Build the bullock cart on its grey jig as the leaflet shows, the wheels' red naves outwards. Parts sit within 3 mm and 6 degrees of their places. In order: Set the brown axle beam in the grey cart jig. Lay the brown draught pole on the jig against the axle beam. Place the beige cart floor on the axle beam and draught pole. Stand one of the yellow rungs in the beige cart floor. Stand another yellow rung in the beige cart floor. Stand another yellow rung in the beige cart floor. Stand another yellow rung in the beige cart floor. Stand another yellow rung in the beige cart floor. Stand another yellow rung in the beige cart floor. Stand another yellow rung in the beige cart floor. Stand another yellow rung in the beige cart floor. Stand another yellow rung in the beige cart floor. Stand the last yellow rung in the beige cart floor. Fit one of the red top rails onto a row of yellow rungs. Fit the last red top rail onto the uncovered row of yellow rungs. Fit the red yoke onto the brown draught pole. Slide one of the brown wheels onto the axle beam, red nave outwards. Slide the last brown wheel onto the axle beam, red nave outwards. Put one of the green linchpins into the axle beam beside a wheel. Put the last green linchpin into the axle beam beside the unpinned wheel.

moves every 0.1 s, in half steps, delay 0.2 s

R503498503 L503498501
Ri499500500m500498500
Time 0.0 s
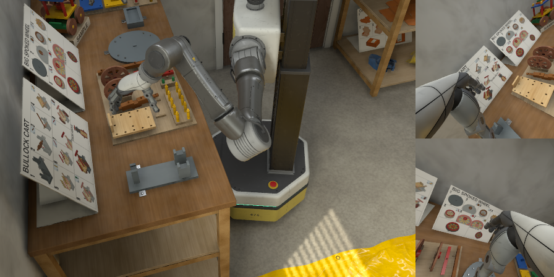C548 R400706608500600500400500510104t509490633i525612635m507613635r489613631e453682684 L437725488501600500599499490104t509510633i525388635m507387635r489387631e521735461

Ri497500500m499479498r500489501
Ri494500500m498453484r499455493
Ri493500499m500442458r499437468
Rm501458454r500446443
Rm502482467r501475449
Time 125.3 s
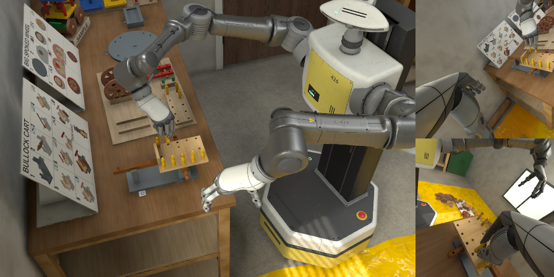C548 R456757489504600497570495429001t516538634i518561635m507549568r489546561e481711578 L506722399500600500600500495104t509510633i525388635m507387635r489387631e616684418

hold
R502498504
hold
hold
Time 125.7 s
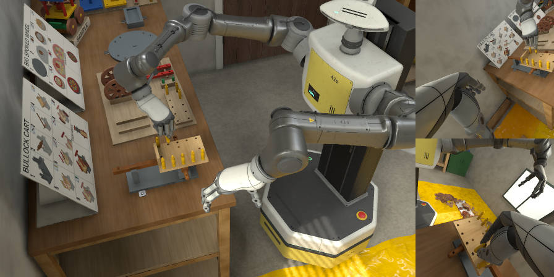C548 R456757489504600497570495429001t516538634i518561635m507549568r489546561e481711578 L506722399500600500600500495104t509510633i525388635m507387635r489387631e616684418

hold
R503500501508500508500
R504502498515500513500
R505504498
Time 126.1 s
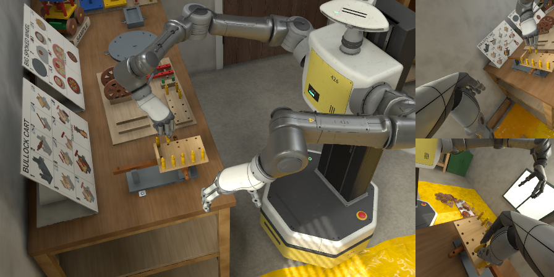C548 R456757489502600499570497429001t516538634i518561635m507549568r489546561e482710578 L506722400500600500600500495104t509510633i525388635m507387635r489387631e616684418

R503506501503500503500
R501510502
R501512502
R502514504
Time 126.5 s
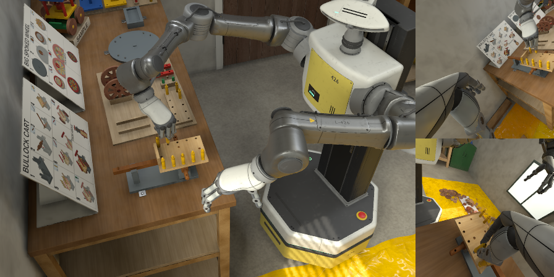C548 R456759489499600504570504429001t516538634i518561635m507549568r489546561e482710576 L506722399500600500600500495104t509510633i525388635m507387635r489387631e616684418

R502514504e499504494
hold
hold
hold
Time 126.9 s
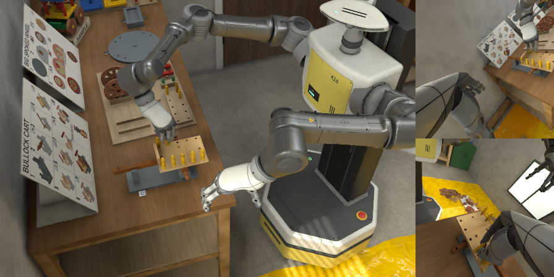C548 R456762489498600504570504429001t516538634i518561635m507549568r489546561e482710576 L506722400500600500600500495104t509510633i525388635m507387635r489387631e616683418

hold
Rt501505499i500495499
Rt500499500i500499500
Ri500501500
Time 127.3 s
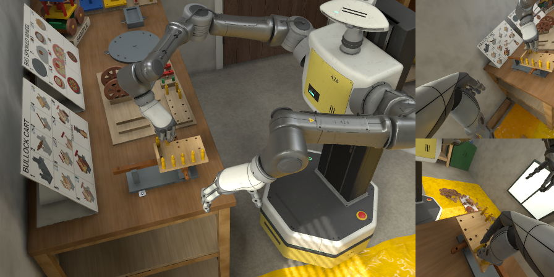C548 R456762489498600503570504429001t516538634i518561635m507549568r489546561e482710576 L506722399500600500600500495104t509510633i525388635m507387635r489387631e616684418

hold
Rt500500499i500501500
Rt500499500i500501500
Rt499495500i499506500m500500501r500500501
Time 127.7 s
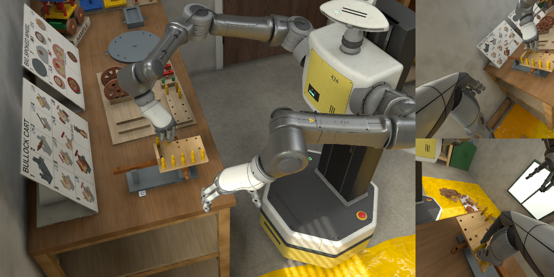C548 R456762489498600503570504429003t516536634i518563635m507549568r489546561e482710576 L506722399500600500600500495104t509510633i525388635m507387635r489387631e616684418

Rt499495500i499507500m500501504r500498505
Rm500500505r500499506
Ri499503500m500497506r500499506
Rm499498507r500499506
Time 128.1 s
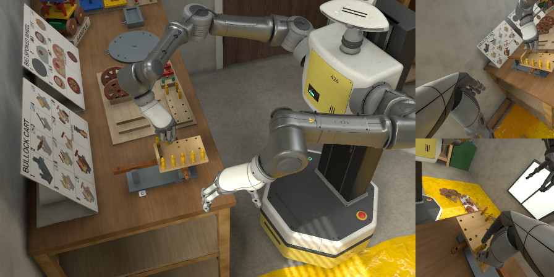C548 R456762489498600503570504429012t515531634i517569636m507549571r489544565e482710576 L506722399500600500600500495104t509510633i525388635m507387635r489387631e616683418

Rm499500504
R502492504m499501504
R502480504r500500501
R502462510500502500500m500500502
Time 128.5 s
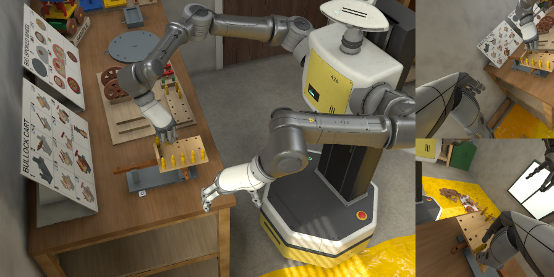C548 R456762489498600503570504429012t515531634i517571636m506547578r489543571e482710576 L506722399500600500600500495104t509510633i525388635m507387635r489387631e616683418

R504444520500508500500m500500502
R505432546498516501500
R505432581497524499500m500500501e507460593
R507442609497530499500e512460621
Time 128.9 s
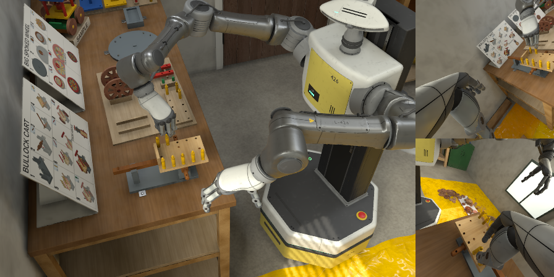C548 R456751493498600503566504425012t515531634i517571636m506547580r489543571e483705582 L506722399500600500600500495104t509510633i525388635m507387635r489387631e616683418

R507460619497534497500e521470635
R510476620497538497500e528480636
R509488619497540497500e536488635
R508500617497542497500e544496629
